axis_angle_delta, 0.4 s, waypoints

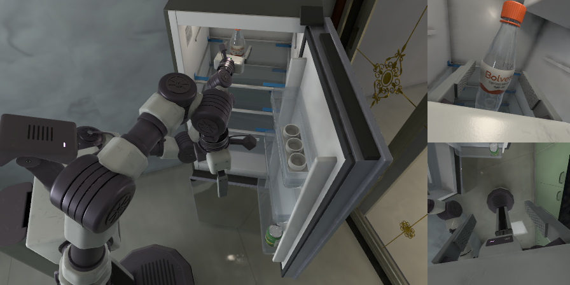R 440 -75 1414, 0 0 -100, 0 -100 0, 104. L 700 521 1352, 58 81 0, 81 -58 0, 92. Camera 354 -454 2048, 13 60 -79, 96 -27 -4

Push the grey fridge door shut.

right position: 0.0 -0.2 0.0; rotation: 0.77 -0.64 -0.05 0.1
left position: -6.4 -10.8 0.5; rotation: 0.05 0.02 1.00 0.5
